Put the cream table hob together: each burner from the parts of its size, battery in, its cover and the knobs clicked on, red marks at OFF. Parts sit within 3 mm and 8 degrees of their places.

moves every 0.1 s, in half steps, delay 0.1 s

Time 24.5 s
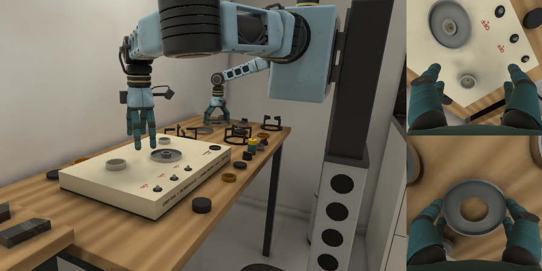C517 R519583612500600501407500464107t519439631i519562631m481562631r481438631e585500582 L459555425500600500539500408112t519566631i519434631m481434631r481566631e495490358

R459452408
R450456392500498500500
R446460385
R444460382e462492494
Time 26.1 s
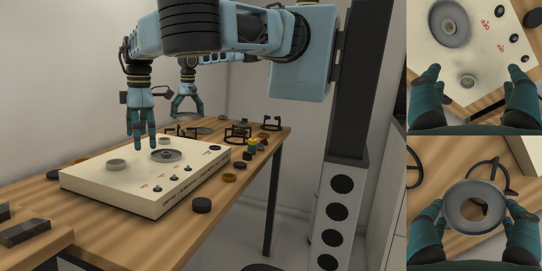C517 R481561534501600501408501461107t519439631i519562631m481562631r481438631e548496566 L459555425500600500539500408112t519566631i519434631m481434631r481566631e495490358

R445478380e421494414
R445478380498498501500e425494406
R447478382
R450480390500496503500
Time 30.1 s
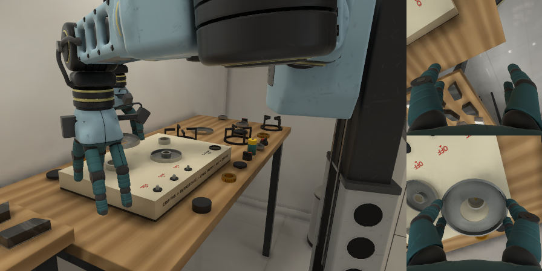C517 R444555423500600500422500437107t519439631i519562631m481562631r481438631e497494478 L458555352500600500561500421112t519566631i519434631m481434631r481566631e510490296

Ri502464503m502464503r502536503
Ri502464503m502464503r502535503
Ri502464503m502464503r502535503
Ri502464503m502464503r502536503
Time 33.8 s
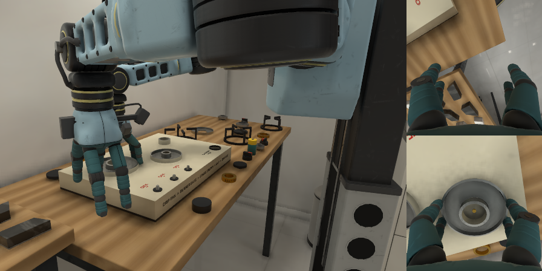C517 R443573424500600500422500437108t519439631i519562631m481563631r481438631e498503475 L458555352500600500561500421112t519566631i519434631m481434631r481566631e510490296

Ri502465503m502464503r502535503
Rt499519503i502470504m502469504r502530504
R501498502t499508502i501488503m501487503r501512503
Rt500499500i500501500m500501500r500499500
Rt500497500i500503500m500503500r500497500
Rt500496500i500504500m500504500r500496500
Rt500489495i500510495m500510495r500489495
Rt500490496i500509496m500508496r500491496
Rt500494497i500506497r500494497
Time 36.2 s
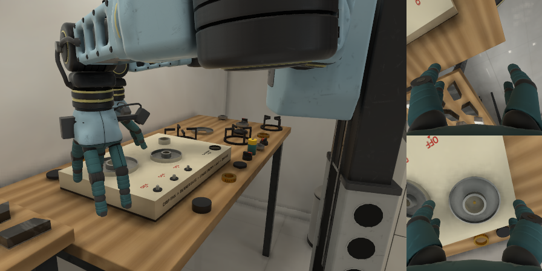C517 R443563424500600500422500437112t519426627i519573627m481573627r481426627e497498477 L458555352500600500561500421112t519566631i519434631m481434631r481566631e510491296

R525500539500502500500t500513504i500487504m500488504r500514504
R543500568498506501500t500514504i500486504m500487504
R555500591500508500500t500511502i500489502m500488502r500510502
R565498607499508498500t500513500i500487500m500486500r500513500
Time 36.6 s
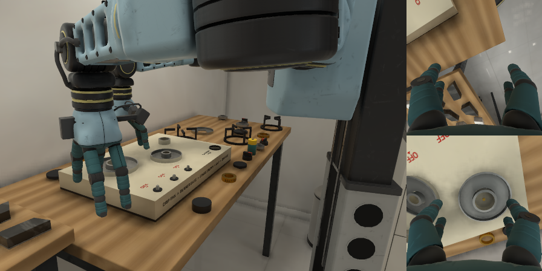C517 R448563433499600500421499439104t519440631i519560631m481561631r481439631e499498490 L458555352500600500561500421112t519566631i519434631m481434631r481566631e510491296

R570498613499510498500t500511500i500488500m500488500r500512500e546494619
R573500613500510497500t500505500i500496500m500496500r500504500e557490616
R574500615502510499500t500505500i500491501m500490501r500510501e563488608
R574502615502510499500t500503500i500496500m500495500r500504500
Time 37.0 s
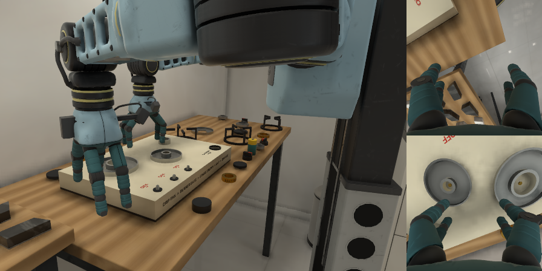C517 R460563452499600500417499444084t519450631i519550632m481551631r481449631e509497511 L458555352500600500561500421112t519566631i519434631m481434631r481566631e510490296

R572502616500510497500t500506500i500490500m500489500r500511500
R572500616500510497500t500501499i500500499m500500499r500500499
R572500616500510497500t500499500m500502500
R572500616500510497500
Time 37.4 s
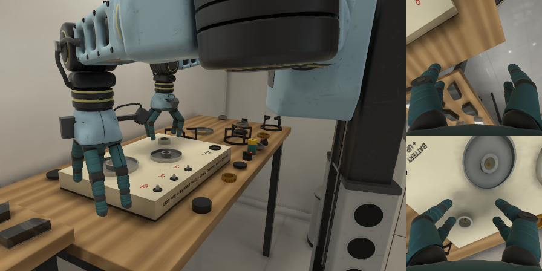C517 R472563472499600499414499449076t519454631i519546631m481545631r481455631e524496528 L458555352500600500561500421112t519566631i519434631m481434631r481566631e510491296

R572502616500510497500r500498500e606490562
R572502616502510499500e613488554
R572502616502510499500e615486545
R572502616502510499500
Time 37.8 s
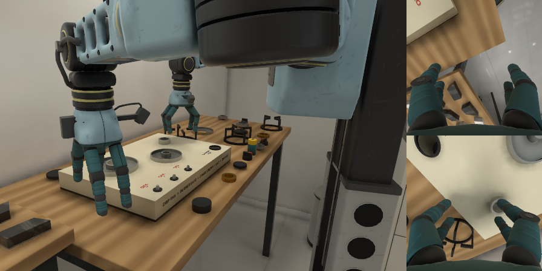C517 R484564492499600499411499454079t519452631i519547631m481547631r481453631e544494538 L458555352500600500561500421112t519566631i519434631m481434631r481566631e510490296

R571502615502510499500
R571502615502510499500
R573502613502508499500
R573502613500508497500
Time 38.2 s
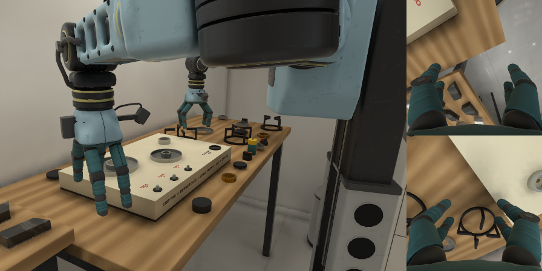C517 R496564512499600499409499459079t519452631i519547631m481547631r481453631e565493542 L458555352500600500561500421112t519566631i519434631m481434631r481566631e510490296

R571502615502510499500
R571504615502510499500
R571504615502510499500
R573502613502510499500
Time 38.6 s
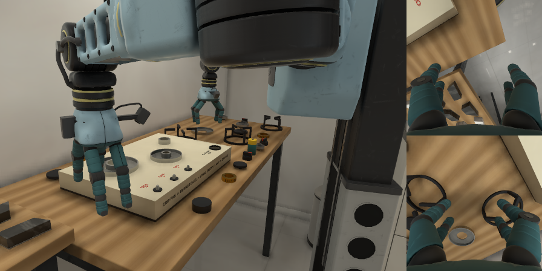C517 R508565531500600499407499464079t519452631i519547631m481547631r481453631e582491540 L458555352500600500561500421112t519566631i519434631m481434631r481566631e510490296

R573502613502510499500e564494481
R573502613502510499500e557496482
R571502612502510499500e543500484
R570502613502510499500e532498486
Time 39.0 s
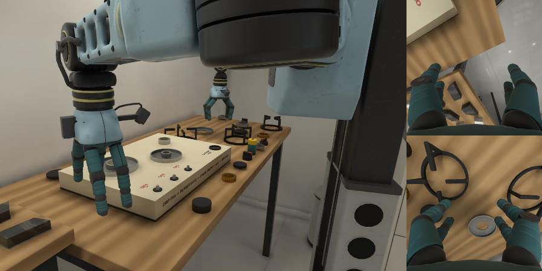C517 R521565551500600499405499469079t519452631i519547631m481547631r481453631e593490536 L458554352500600500561500421112t519566631i519434631m481434631r481566631e510490296

R570504613502510499500e524498489
R570504613502510499500e516502495
R571502612502510499500
R570502613503510500500
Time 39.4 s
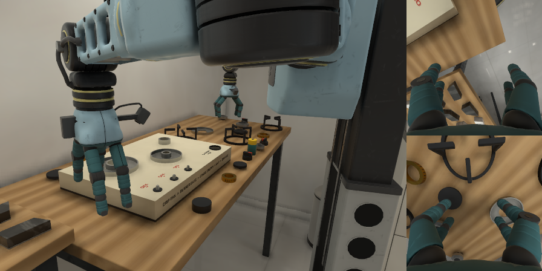C517 R533566571500600499403500475079t519452631i519547631m481547631r481453631e596490534 L458555352500600500561500421112t519566631i519434631m481434631r481566631e510490296

R571502612503510500500
R570502613503508500500
R567504610502508499500
R560510597502508499500
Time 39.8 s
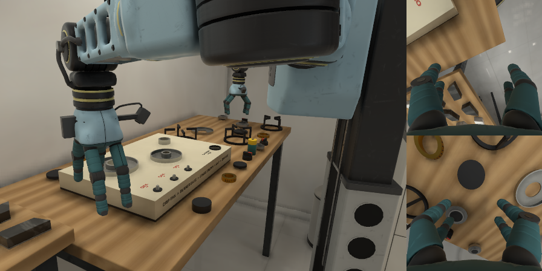C517 R545567591499600499402499480079t519452631i519547631m481547631r481453631e593490536 L458554352500600500561500421112t519566631i519434631m481434631r481566631e510490296

R551516582502508499500
R536528556
R520534532
R508526514
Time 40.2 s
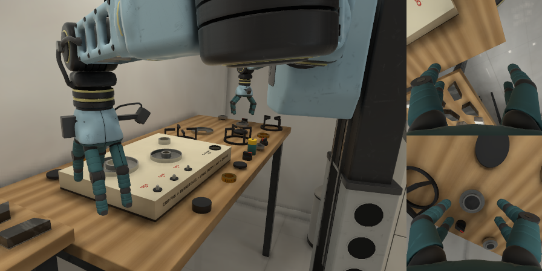C517 R552571602500600498401499484079t519452631i519547631m481547631r481453631e586491539 L458554352500600500561500421112t519566631i519434631m481434631r481566631e510490296

hold
hold
R500500497
hold
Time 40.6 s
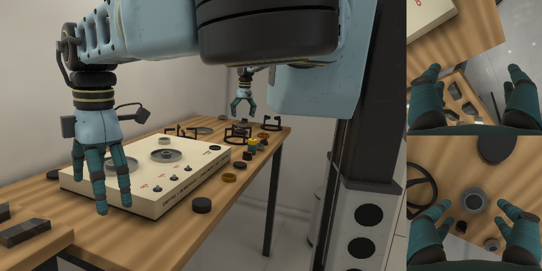C517 R552573603500600499401500484079t519452631i519547631m481547631r481453631e585492539 L458554352500600500561500421112t519566631i519434631m481434631r481566631e510490296

hold
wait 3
R500498497
R498498494
hold
